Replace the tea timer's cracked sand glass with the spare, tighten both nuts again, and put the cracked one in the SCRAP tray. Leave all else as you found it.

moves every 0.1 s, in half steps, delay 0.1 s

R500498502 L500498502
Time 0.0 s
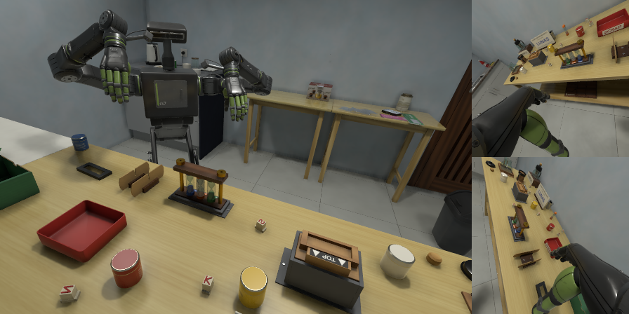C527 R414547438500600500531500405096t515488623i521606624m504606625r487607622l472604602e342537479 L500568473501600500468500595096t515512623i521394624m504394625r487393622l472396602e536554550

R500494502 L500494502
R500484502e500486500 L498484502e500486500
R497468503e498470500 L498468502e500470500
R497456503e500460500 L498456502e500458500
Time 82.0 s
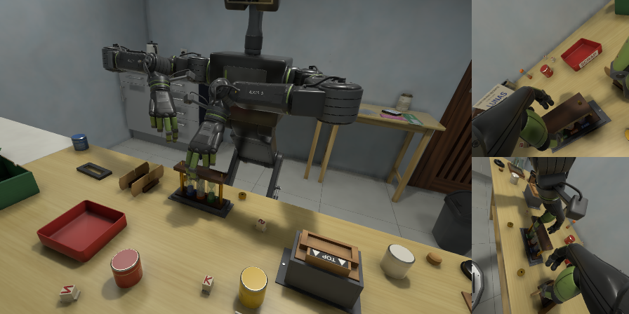C527 R453573420500600500535500407035t515522625i524572625m506572626r490541566l479540559e385528492 L481584389500600500537500593058t515490624i524417626m506417626r490460566l478461559e562530382

hold
hold
L504498501
hold
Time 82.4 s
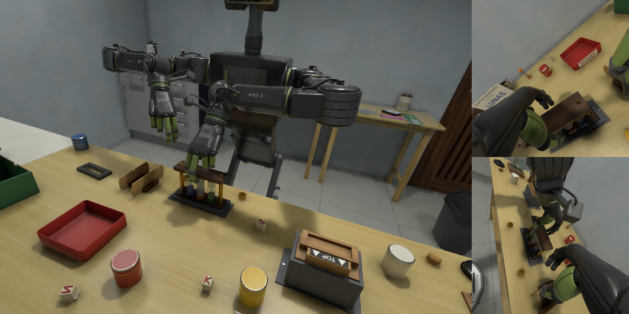C527 R453573420501600500535500406035t515522625i524572625m506572626r490541566l479540559e385528492 L481585389500600500537500593058t515490624i524417626m506417626r490460566l478461559e562530382

hold
hold
L501498504500506500500t500495500i500505500m500506499
L499498506500510500500
L501498504500508500500t500495500i500505500m500505500
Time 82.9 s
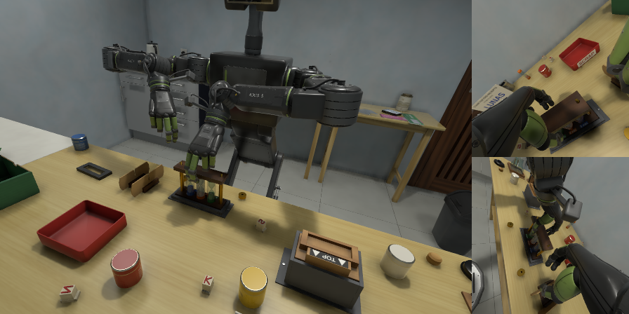C527 R453573420501600500535500407035t515522625i524572625m506572626r490541566l479540559e385528492 L481585389500600500540500592053t515487624i524420626m506420625r490460566l478461559e562530382

Lt500496500i500505500m500505500
Lt500496500i500506500m500505500
Lt500496500i500506500m500505500
Lt500501500i500501500m500505500
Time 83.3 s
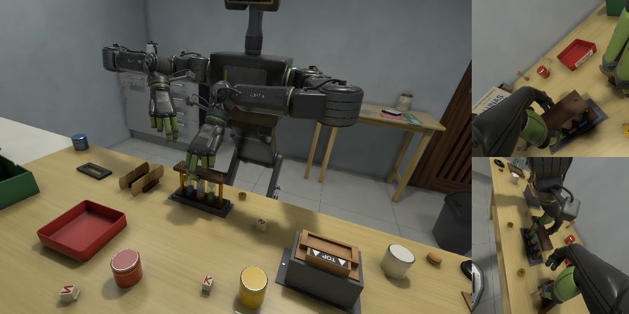C527 R453573420501600500535500407035t515522625i524572625m506572626r490541566l479540559e385528492 L481585389500600500542500591042t515483624i524426626m506426625r490460566l478461559e563530381

Lt500495499i499503499m500502499
Lt501482497i499509498m500506498r500499498l501500498
Lt502470493i498514497m499511496r500500497
Lt503468491i498515496m499514495r500500497l501499497
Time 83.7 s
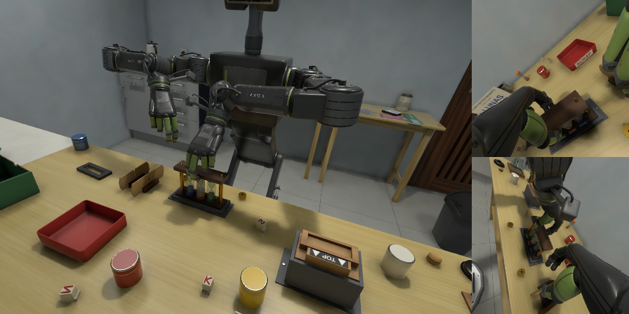C527 R453573420501600500535500407035t515522625i524572625m506572626r490541566l479540559e385528492 L481585389500600500542500591039t515482624i524427625m506428625r490460565l479461558e563530381

L502496500t503468491i498517496m499515495r500500497
L502490500i499518496r500500497l501500498
L502482500t502469491r500500497l500500498
L502474502r500500497l500500498
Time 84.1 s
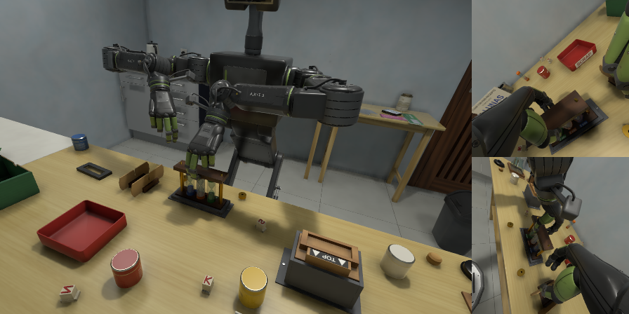C527 R453573420501600500535500407035t515522625i524572625m506572626r490541566l479540559e385528492 L481584389500600500542500591038t515481624i524428625m506428625r490460561l479460556e563530382

L502470502
L502470500r500499497l500499498
L502472500
L504482501
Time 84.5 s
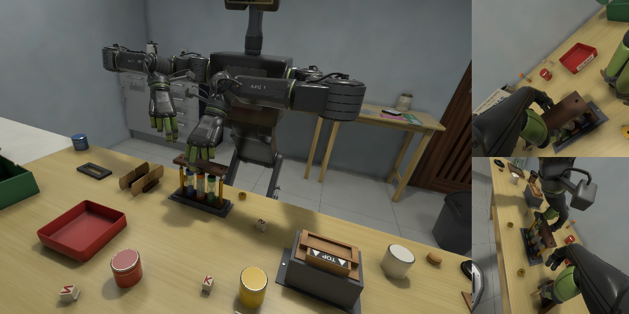C527 R453573420501600500535500407035t515522625i524572625m506572626r490541566l479540559e385528492 L481579389500600500542500591038t515481624i524428626m506428625r491459558l479459553e563527382

L504492501t503468490r499499499l500499498
hold
L502498502
L504496501m500515495r500498499
L517486496
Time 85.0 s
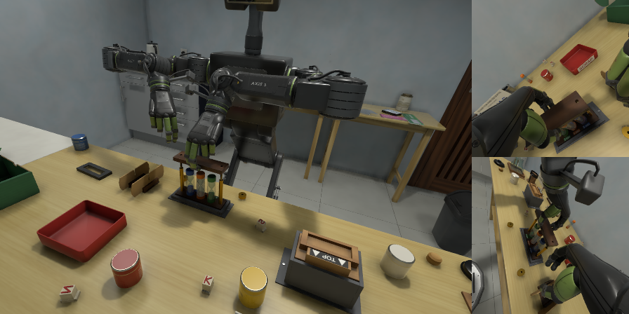C527 R453573420501600500535500407035t515522625i524572625m506572626r490541566l479540559e385528492 L481577389500600500542500591038t515481624i524428626m506428625r490458557l478458551e563526382

R504498501 L537476488e541484501
R512498492500506502500 L568474480e575482504
R523500480500514502500 L592478473e602490510
R536504465500524500500 L605486469
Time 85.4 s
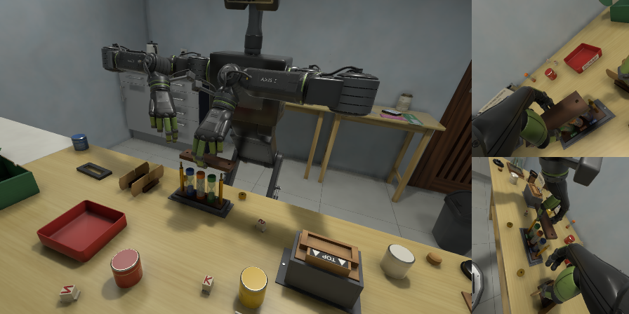C527 R453574419500600500534500406035t515522625i524572625m506572626r490541566l479540559e386528490 L488573387500600500542500591038t515481624i524428626m506428625r490457556l478458551e572523382

R545504454500532500500 L605490467
R547506451500536502500 L607496468502500500500
R547506451500538502500 L605494469
R547506451500538500500 L604492471e616508562
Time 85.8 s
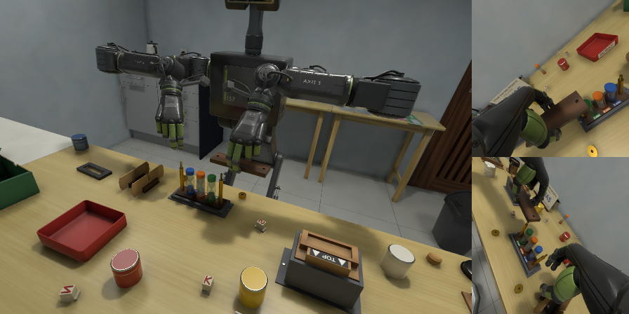C527 R462575410500600500513500401035t515522625i524572625m506572626r490541566l479540559e391526471 L511572379500600500542500591038t515481624i524428626m506428625r490457556l478458551e598525388

R549506451500536500500 L602492471500500502500e607508572
R547506451498536500500 L594494473t504468490
R547504451498536502500 L583494477
R542506456500534502500 L561494482
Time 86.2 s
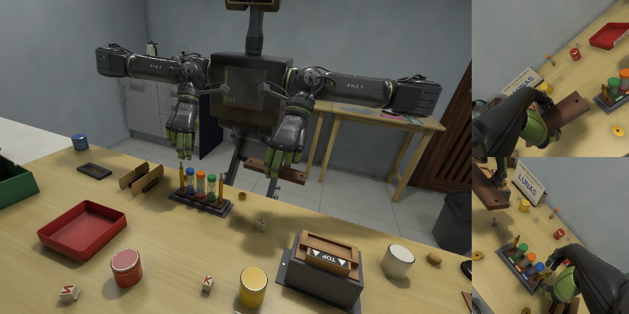C527 R472577399500600500485500401035t515522625i524572625m506572626r490541566l479540559e403526449 L533571373500600500542500591038t515481624i524428626m506428625r490457556l478458551e621528403

R535504462500528500500 L537496488
R524502472498520500500 L515498495
R514500484498514500500
R505500495 L497496503
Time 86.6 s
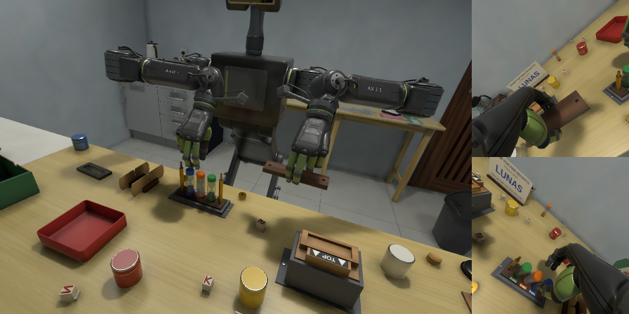C527 R481578390500600500465500406035t515522625i524572625m506572626r490541566l479540559e416526437 L543571369500600500542500591038t515481624i524428626m506428625r490457556l478458551e628530411

hold
hold
hold
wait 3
R495498503
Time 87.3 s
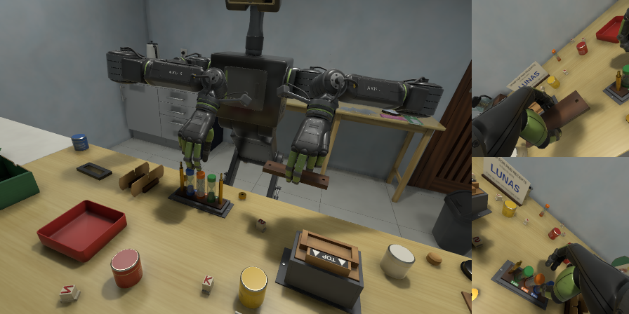C527 R482578389500600500462500407035t515522625i524572625m506572626r490541566l479540559e418526436 L543570370500600500542500591038t515481624i524428626m506428625r490457556l478458551e628530410

L497498503
hold
R500498502
hold
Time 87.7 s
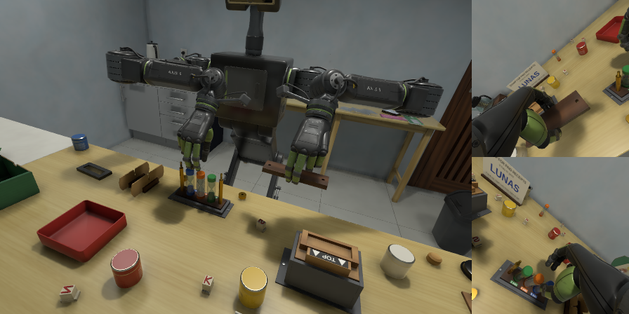C527 R481578389500600500462500407035t515522625i524572625m506572626r490541566l479540559e417526436 L543570370500600500541500591038t515481624i524428626m506428625r490457556l478458551e628530410

R500500502 L500496502
R502510502
R505522503
R505530505e508512493
R501532504
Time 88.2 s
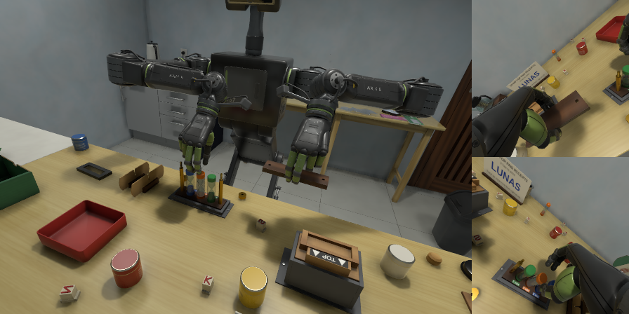C527 R482582389500600500462500407035t515522625i524572625m506572626r490541566l479540559e418528435 L543570370500600500542500591038t515481624i524428626m506428625r490457556l478458551e628530410

R500528502 Lt505468490i497517495
R500520502t500506500i500496501m500494500
R499508504
Rt500505500i500495500m500494500
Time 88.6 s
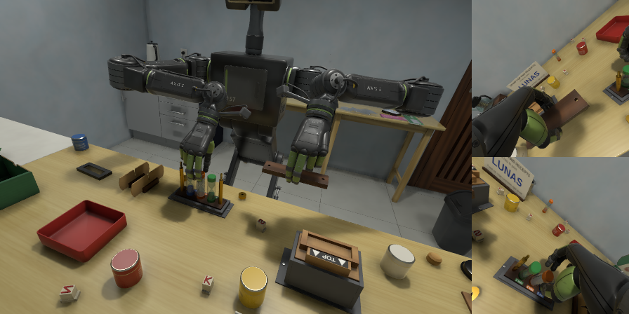C527 R482587389500600500462500407029t515525625i524570626m506568626r490541566l479540559e418531435 L543570369500600500541500591038t517481624i523427625m506428625r490457556l478458551e628529410

R500498502t500505500i500493500m500494500 Lt502468490
Rt500505500i500493500m500494500
Rt500499500i500494500m500499500
Ri500493500m500500499 Lt501468490
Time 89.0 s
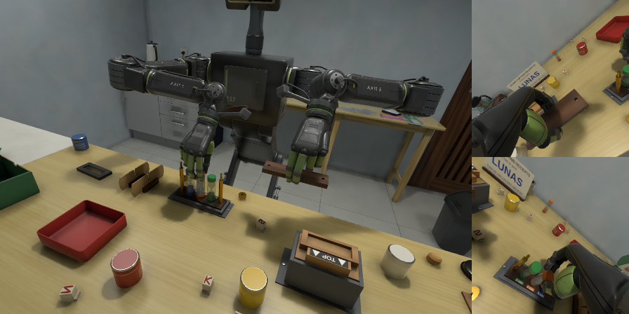C527 R482587389500600500462500407020t515528625i524562626m506564627r490541566l479540559e418531435 L543570370500600500541500591038t517481624i523427625m506428625r490457556l478458551e628529410

Rt500500499i500493499
R499496504t500504499i499498499m500498499
R499486504t501510498i499498499m500496499r500500499l500500499
R498476502t502514497i499496498m500494498r500500497l500500497
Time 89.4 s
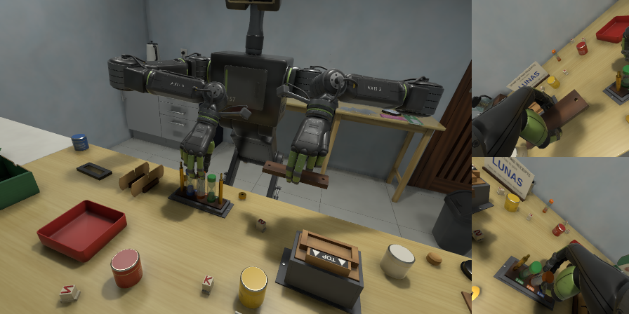C527 R482587390500600500462500407019t514527625i524559626m506563625r490541566l479540559e418531435 L543570369500600500541500591038t517481624i523428625m506428625r490457556l478458551e628529410

R498472502t501511497m500495498 Lt501468490
R500474502t501509498i499495498r500500497l501500497
R499484504r499500497
Rl500500498
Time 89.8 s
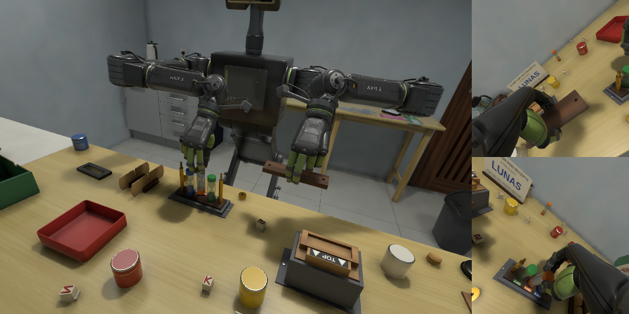C527 R482582389500600500462500407017t515529624i524559625m506563625r491541563l479540556e418528435 L543570370500600500541500591038t516481624i523428625m506428625r490457556l478458551e628529410

Ri499496499r500500497l500500498
hold
R500494502r500501497l500501498
R500478502
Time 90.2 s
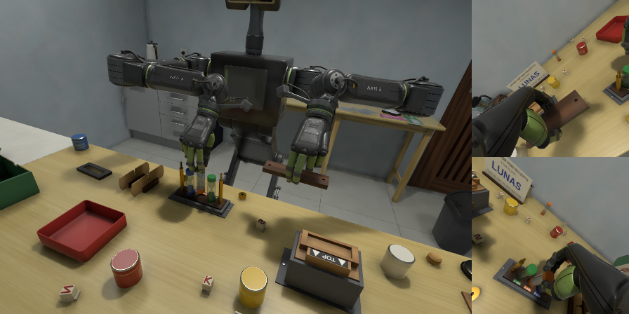C527 R482582390500600500462500407018t515528624i524559626m506563625r490540559l479540554e418528435 L543570369500600500541500591038t515481624i523428625m506428625r490457556l478458551e628529410

R500456502
R498430502r500501499l500501499e501454506
R498412502
R496404501 Lt501469491i499517496
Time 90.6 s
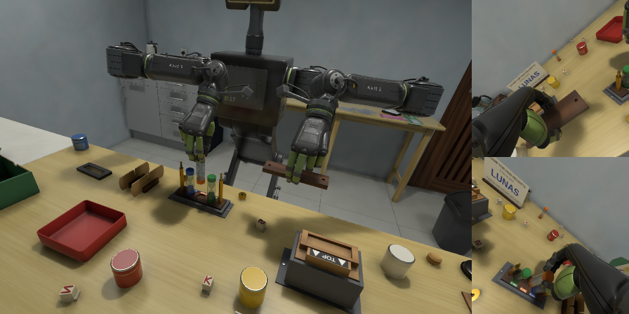C527 R482571389500600500462500407018t515528624i524559626m506563625r490542557l478541552e418523436 L543570369500600500542500591038t515481624i523428625m506428625r490457556l478458551e628529410

R487408495
R458434479
R430464465
R414488455
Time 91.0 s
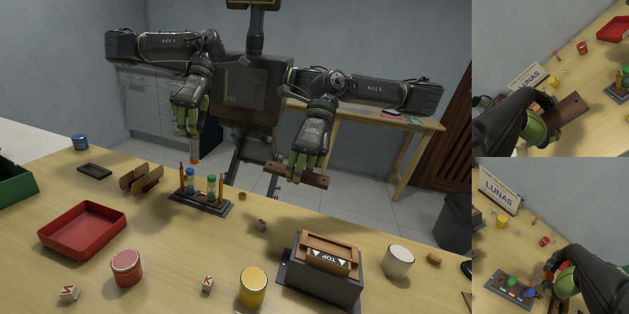C527 R476554386500600500462500407018t515528624i524559626m506563625r490542557l478541552e416514439 L543570370500600500541500591038t514481624i524428625m506428625r490457556l478458551e628529410

R408502452
R408508452m500495498r500501499e465514531
R408510452500498500500t501511497i499495498m500494498
R410508450t501512497i498494498l500500499
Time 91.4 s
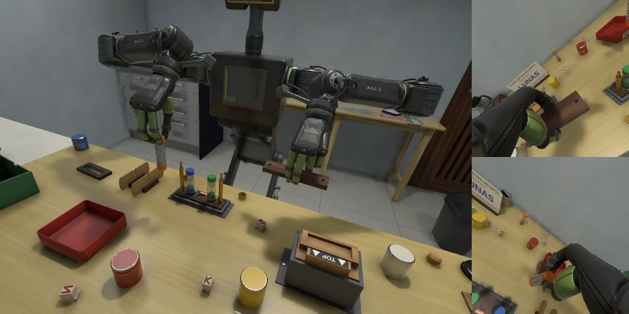C527 R457555375500600500463500407017t515528624i524559626m506563625r490543557l478541552e408517446 L543570369500600500541500591038t514481624i524428625m506428625r490457556l478458551e628529410

R408508452t501513497m500493498
R408506452
R408508452i499494498m500493497 Lt503468490
R408512452
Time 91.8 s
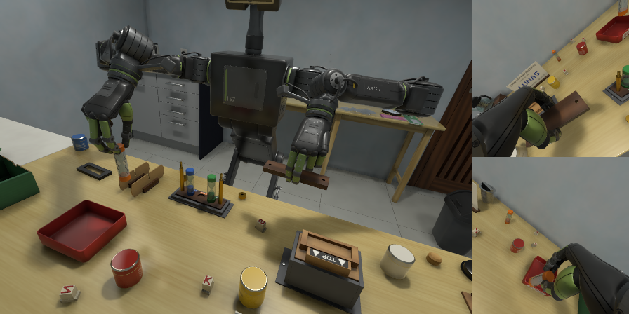C527 R437557364500600501463501407017t515529624i524559626m506563626r490543556l478541551e404521450 L543570370500600500541500591038t514481624i524428625m506428625r490457556l478458551e628529411

R412520453498498500500e501510496
R421538457e501522496
R434556465e504530489
R456572478
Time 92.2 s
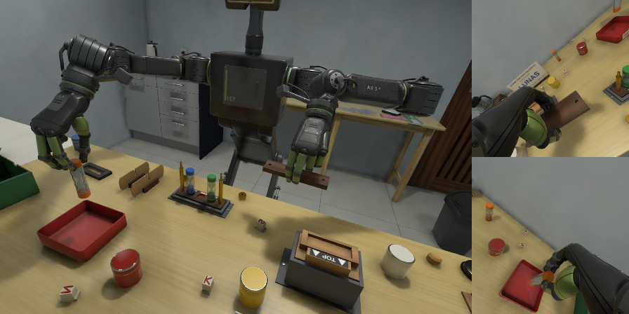C527 R419564354500600501464501407017t515529625i524559625m506562625r490543556l478541551e404525449 L543570370500600500541500591038t514481624i524428625m506428625r490457556l478458551e628529411

R478572489
R495554497t501511497i499495498m500494497 Lt504468491
R500536502t501509498i499496499m500495498
R502516502
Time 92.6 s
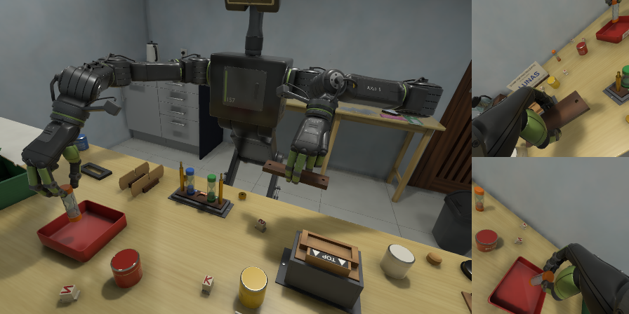C527 R414578351500600501464501407017t515529625i524559625m507563625r490543556l478541551e404532448 L543570370500600500541500591038t514481624i524428625m506428625r490457556l478458551e628530411

hold
hold
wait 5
R502500502
R502504502
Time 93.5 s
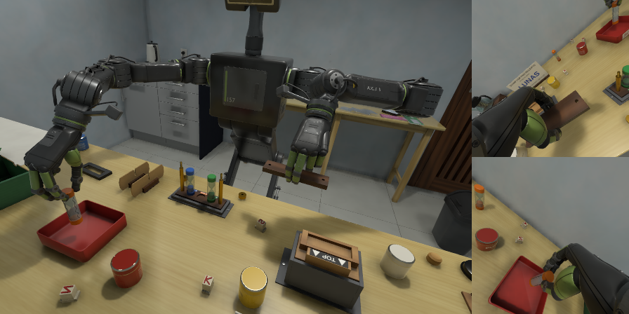C527 R414579351500600500464500407018t515528625i524559626m507563625r490543556l478541551e404533448 L543570370500600500541500591038t515481624i524428625m506428625r490457556l478458551e628530411

R501508504
R499510504
R498510502
R500510502
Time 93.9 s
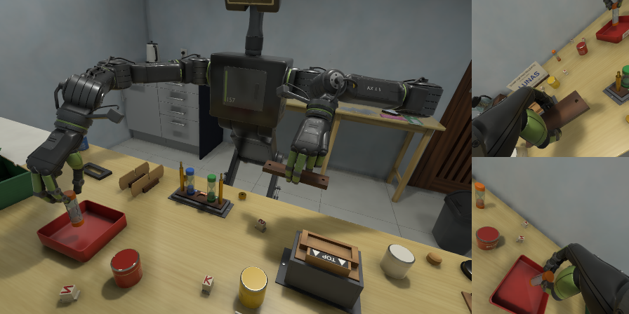C527 R414582351500600500464500407018t515528625i524559626m507563625r490543556l478541551e404534448 L543570370500600500541500591038t515481624i524428625m506428625r490457556l478458551e628530411

R502508502
R500508502
R498508502
R499508504
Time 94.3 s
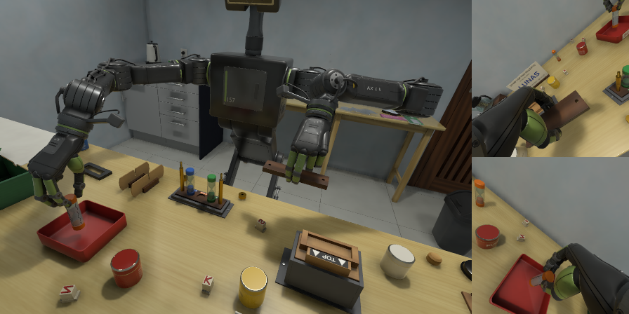C527 R414584351500600500464500407018t515528625i524559626m507563625r490543556l478541551e404535448 L543570370500600500541500591038t515481624i524428625m506428625r490457556l478458551e628530411

R499508504
R500510502
R500510502
R502510502
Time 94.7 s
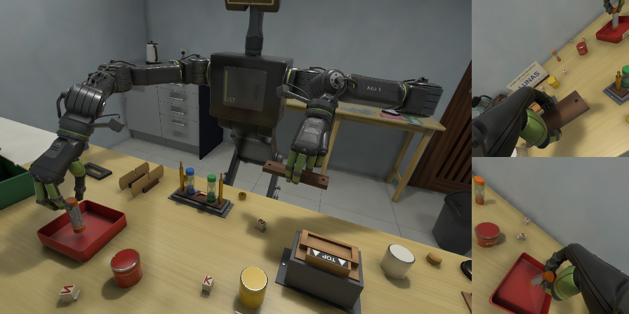C527 R414586351500600500464500407018t515528625i524559626m507563625r490543556l478541551e404537448 L543570370500600500541500591038t515481624i524428625m506428625r490457556l478458551e628530411

R500508502
R500508502
R500508502
R500508502
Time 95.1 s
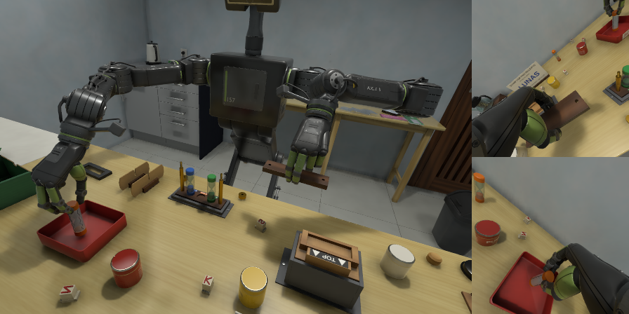C527 R414589351500600500464500407018t515528625i524559626m507563625r490543556l478541551e404538448 L543570370500600500541500591038t515481624i524428625m506428625r490457556l478458551e628530411

R499510504 Lt504468490
R499510504
R500508502
R500498502t501511497m499493497
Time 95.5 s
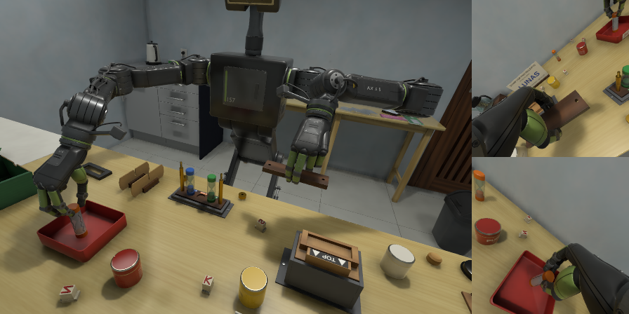C527 R414590351500600500464500407017t515529625i524559626m507563625r490543556l478541551e404539448 L543570370500600500541500591038t515481624i524428625m506428625r490457556l478458551e628530411

hold
hold
hold
hold
R499498504
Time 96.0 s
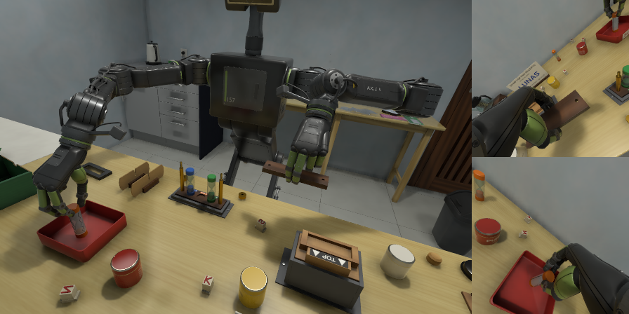C527 R414590351500600500464500407017t515529624i524559626m506562625r490543556l478541551e404539448 L543570370500600500542500591038t516481624i524428625m506428625r490457556l478458551e628530410

Rt500506499i500497499m500496499
Rt500501500i500499500m500499500
Rt500498500i500502500m500502500
Rt500497500i500504500m500504500
R500492502t500493500i500512500m500508500r500499501l500499501
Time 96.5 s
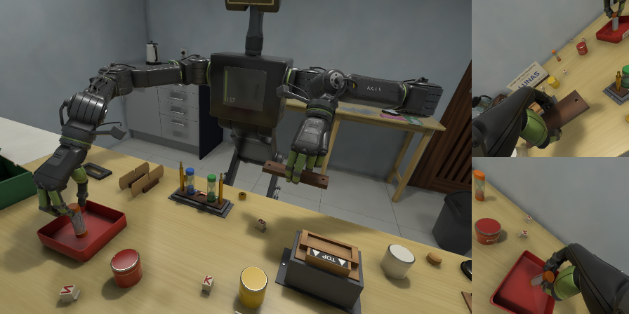C527 R414590351500600500464500407020t515527625i524560626m506563625r490543556l478541551e404539448 L543570370500600500541500591038t516481624i524428625m506428625r490457556l478458551e628530410

R500478502t500493500i500512500m500508500r500498504
R500456502t500497500i499508500m500505500r500499504l501498505
R500436502r500497504l501499504
R501424504r500499505
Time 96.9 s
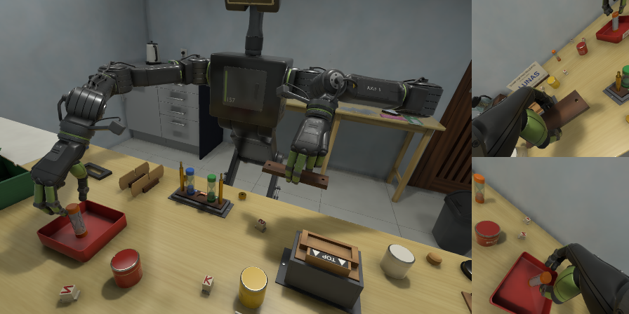C527 R414586351500600500464500407036t515521625i524572626m506572625r490541560l478540553e404537448 L543570369500600500541500591038t516481624i524428625m506428625r490457556l478458551e628530411

R505428507l500500502
R508442510r500501504
R512464513r500500502l500500502
R509484514
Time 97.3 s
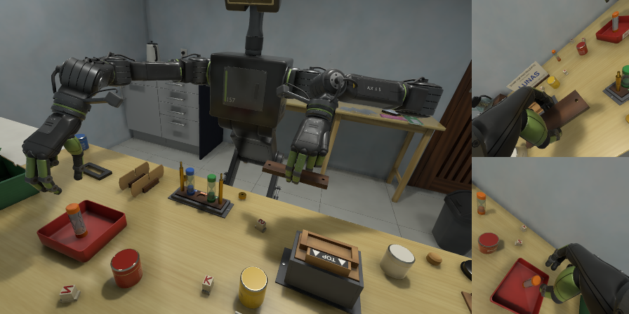C527 R415572352500600500464500407036t515521625i523572626m506572625r490540565l478539557e403531448 L543570370500600500541500591038t516481624i524428625m506428625r490457556l478458551e628530411

R504494509l500500502
hold
hold
Rl501500501 B502501503
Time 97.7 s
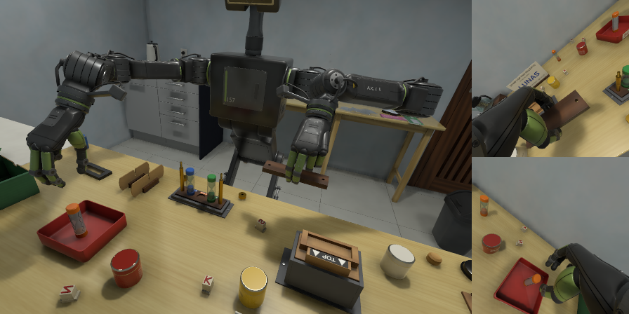C527 R417570353500600500464500407036t515521625i523572626m506572625r490540566l478539559e403530449 L543570370500600500541500591038t516481624i524428625m506428625r490457556l478458551e628530410

B510506513
B522515529
B534523544
B543529555
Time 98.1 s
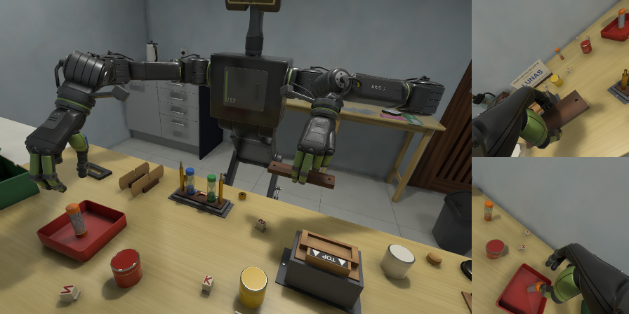C527 R422569346501600499468500405036t515521625i523572626m506572625r490540566l479539560e406531439 L548569367501600499538500593038t516481624i524428625m506428625r490457556l478458551e632530410

B546532560
B545531559
B540527553
Lt502468490i499516496 B531521541
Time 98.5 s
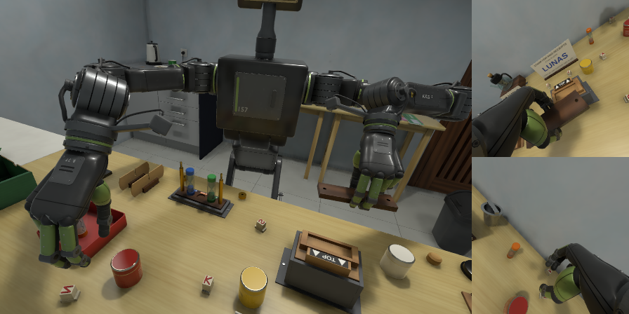C527 R456571306500600501485501401036t515521625i523572626m506572625r490540566l479539560e423531398 L576571349500600501521499598038t516481624i524428625m506428625r490457556l478458551e650530408

Ri500499500 B519513526
hold
hold
hold
